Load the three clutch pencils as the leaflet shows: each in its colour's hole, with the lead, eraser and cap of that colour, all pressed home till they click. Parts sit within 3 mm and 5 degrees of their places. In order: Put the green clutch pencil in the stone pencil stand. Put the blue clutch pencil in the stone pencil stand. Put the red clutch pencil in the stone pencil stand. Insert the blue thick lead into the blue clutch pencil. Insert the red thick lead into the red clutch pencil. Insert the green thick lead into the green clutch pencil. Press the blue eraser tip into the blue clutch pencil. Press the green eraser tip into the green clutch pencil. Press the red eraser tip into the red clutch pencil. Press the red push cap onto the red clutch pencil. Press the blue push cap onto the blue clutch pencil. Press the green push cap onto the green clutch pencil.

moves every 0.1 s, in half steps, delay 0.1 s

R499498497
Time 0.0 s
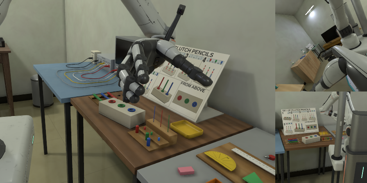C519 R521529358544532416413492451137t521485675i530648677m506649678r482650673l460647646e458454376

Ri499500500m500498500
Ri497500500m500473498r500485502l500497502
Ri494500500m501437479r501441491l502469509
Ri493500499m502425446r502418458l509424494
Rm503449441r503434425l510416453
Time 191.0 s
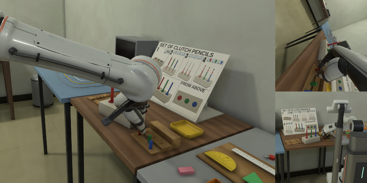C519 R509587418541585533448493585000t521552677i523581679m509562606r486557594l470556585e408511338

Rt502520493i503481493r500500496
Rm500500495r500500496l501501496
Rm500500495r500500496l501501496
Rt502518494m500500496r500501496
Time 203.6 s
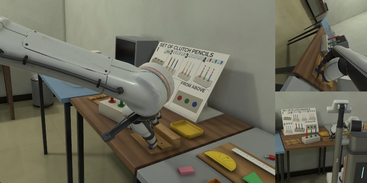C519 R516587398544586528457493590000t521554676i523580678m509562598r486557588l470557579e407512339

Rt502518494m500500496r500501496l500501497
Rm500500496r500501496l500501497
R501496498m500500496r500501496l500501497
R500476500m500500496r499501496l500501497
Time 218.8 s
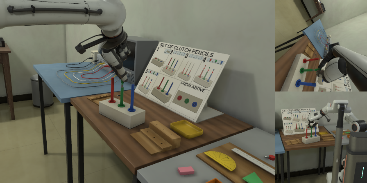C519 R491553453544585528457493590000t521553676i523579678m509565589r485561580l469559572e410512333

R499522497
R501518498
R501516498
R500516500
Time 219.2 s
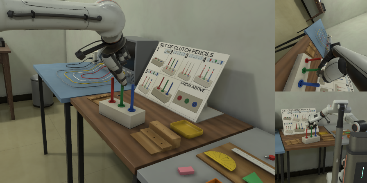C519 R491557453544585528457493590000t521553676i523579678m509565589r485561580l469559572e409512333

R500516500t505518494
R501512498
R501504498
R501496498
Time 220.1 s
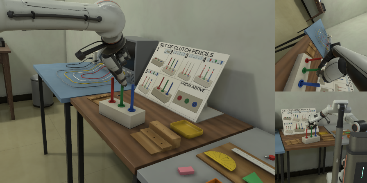C519 R491557452544585528457493590000t521553676i523579678m509565589r485561580l469559572e409512333

Rt500499500i500501500
Rt501498500i500502500
Rt501498500i500502500
R500498500t501495500i499507500m500499502r500499502l500499502
Rt500489500i498512500m500501505r500500505
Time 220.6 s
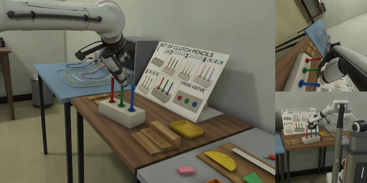C519 R491557452544585528457493590003t521549676i523582678m509564589r485561580l469559572e409512333

Rt500487500i499514500m500499507r500497508l501497507
Rt500491500m500498511r500499504l501499504
Rr501496506l501498507
Rm499500503r501498505l501499506
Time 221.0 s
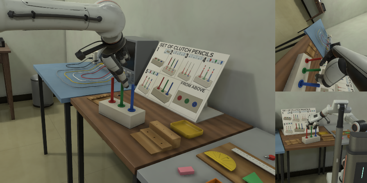C519 R491557453544585528457493590022t521536676i522597678m509562600r486559587l469557578e409512333

R501496498m499500503l501498504
R499480497r500500502l500500502
R500462496r499501502l500500501
R501456483m500500502
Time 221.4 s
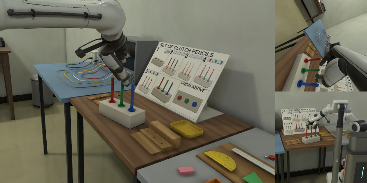C519 R490554453544585528457493590023t521536676i522598678m509562604r486556592l470555584e409512333

R502458468
R505460448m500500501
R504460432
R505462426
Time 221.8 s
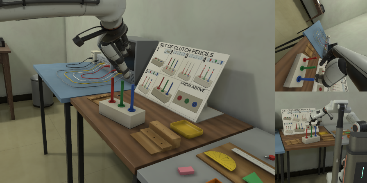C519 R491546444544585528456493590023t521536676i522598678m509562605r486557594l469555585e407512331

R504466432
R505474446
R503482462
R501492481
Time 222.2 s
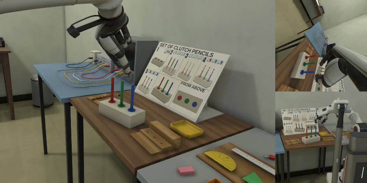C519 R492539431544585529456492590023t521536676i522598678m509562605r486557594l469555585e400513329

hold
hold
hold
hold
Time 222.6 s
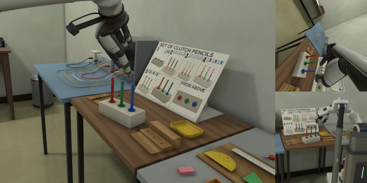C519 R492538430544585528457493590023t521536676i522598678m509562605r486557594l469555585e400513329

hold
hold
hold
hold
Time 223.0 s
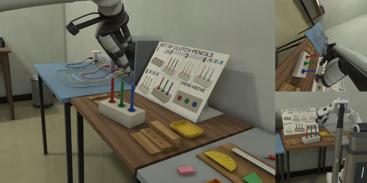C519 R492538430544585528457493590023t521536676i522598678m509562605r486557594l469555585e400513329

hold
hold
hold
hold
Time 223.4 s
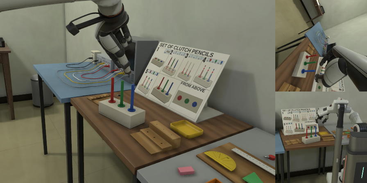C519 R492538430544585528457493590023t521536676i522598678m509562605r486557594l469555585e400513329

done
